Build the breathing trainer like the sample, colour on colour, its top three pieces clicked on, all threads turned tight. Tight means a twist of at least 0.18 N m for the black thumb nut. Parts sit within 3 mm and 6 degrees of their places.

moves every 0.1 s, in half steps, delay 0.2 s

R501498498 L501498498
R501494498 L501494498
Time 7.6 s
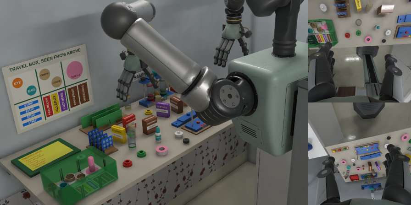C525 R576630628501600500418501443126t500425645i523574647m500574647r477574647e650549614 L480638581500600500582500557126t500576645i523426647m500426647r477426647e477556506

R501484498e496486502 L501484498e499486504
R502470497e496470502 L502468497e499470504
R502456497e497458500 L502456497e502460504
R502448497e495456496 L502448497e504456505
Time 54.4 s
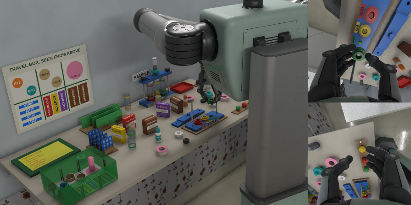C525 R607692685500600500558500419033t500473645i523524646m500524646r477524646e665581659 L555690651509600504415505553030t500523644i523482645m500474647r477482646e490588616

L498524496
hold
hold
hold
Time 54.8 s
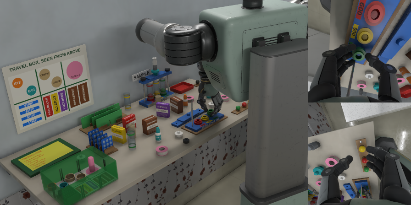C525 R608692685500600500558500419033t500473645i523524646m500524646r477524646e665581659 L554698651509600504415505553030t500523644i523482645m500474647r477482646e491593616

hold
hold
L496498495
hold
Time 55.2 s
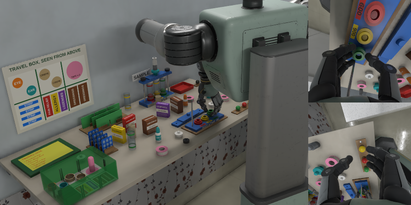C525 R607692685500600500558500419033t500473645i523524646m500524646r477524646e665581659 L554698651509600504415505553030t500523644i523482645m500474647r477482646e491593616

hold
hold
L500498497
Lt500494499m500510498
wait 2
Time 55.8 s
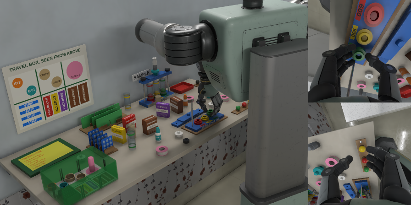C525 R607692685500600500558500419033t500473645i523524646m500524646r477524646e665581659 L554698651509600504415505553031t500523644i523482645m500474647r477482646e490593616

hold
hold
L502500494
L502502494
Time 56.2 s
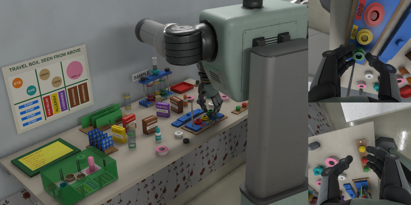C525 R607692685500600500558500419033t500473645i523524646m500524646r477524646e665581659 L554698651509600504415505553031t500523645i523482645m500475647r477482646e490593616

L501502496
L500502497
L500504497
L500504497
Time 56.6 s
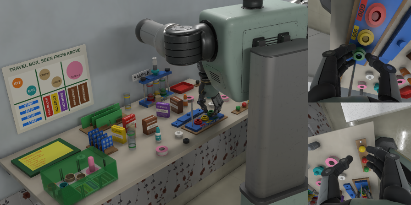C525 R607692685500600500558500419033t500473645i523524646m500524646r477524646e665581659 L555699651509600504415505553031t500523645i523482645m500475647r477482646e491593616

L500504497
L500504497
L498504496
L498504496
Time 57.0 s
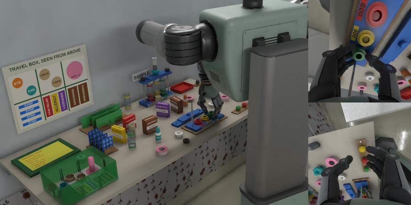C525 R607692685500600500558500419033t500473645i523524646m500524646r477524646e665581659 L555701651509600504415505553030t500523645i523482645m500475647r477482646e491594616

hold
hold
L500498497
hold
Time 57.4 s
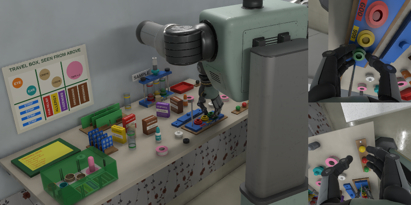C525 R607692685500600500558500419033t500473645i523524646m500524646r477524646e665581659 L555701651509600504415505553030t500523645i523482645m500475647r477482646e491595616

R502500494
R510508490
R513518489 Lt500493498i500501500m500511497r500501500
R506530492
R501536496
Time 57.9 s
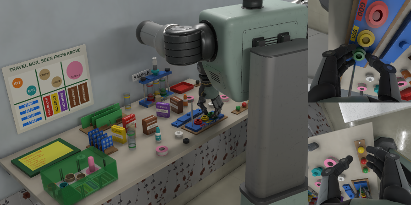C525 R609695683500600500558500419033t500473645i523524646m500524646r477524646e667582659 L555701651509600504415505553030t500523645i523483645m500475647r477482646e491595616

R498536499
R498530499
R498522496
R500514497
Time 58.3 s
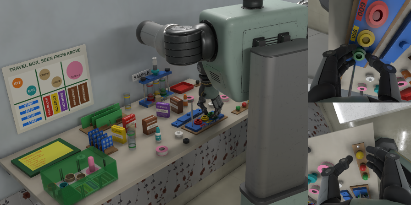C525 R609703683500600500558500419033t500473645i523524646m500524646r477524646e665586660 L555701651509600504415505553030t500523645i523483645m500475647r477483646e491595616

hold
hold
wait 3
R498496496
hold
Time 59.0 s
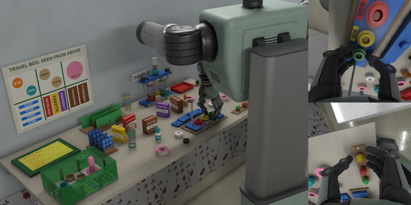C525 R609704683500600500558500419033t500473645i523524646m500524646r477524646e664587660 L555701651509600504415505553030t500523645i523483645m500475647r477483646e491595616

hold
R498498496
hold
Rt500501500i500499500m500499500r500499500 Lt500494499m500509498
Rt500504500i500496500m500496500r500496500 Lt500498499m500503499
Rt500508500i500493500m500493500r500493500 Lt500501500m500499500
Rt500510500i500490500m500490500r500490500 Li500499500r500499500
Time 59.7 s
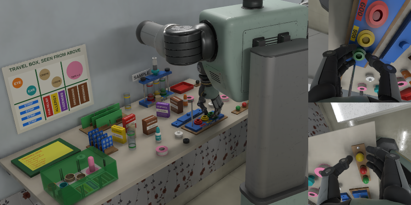C525 R609704683500600500558500419033t500474645i523524646m500524646r477524646e664587660 L555701651509600504415505553031t500523645i523483645m500475647r477483646e491595616

Rt500502500i500499500m500499500r500499500 Lt500501500i500498500m500499500r500498500
Rt500504498i500499499m500498499r500499499 Lt500501500
Rt500507497i500498499m500497498r500498499 Lt500503500i500497500m500497500r500496500
Rt500509497m500495499 Lt500507500i500492501m500495500r500491501
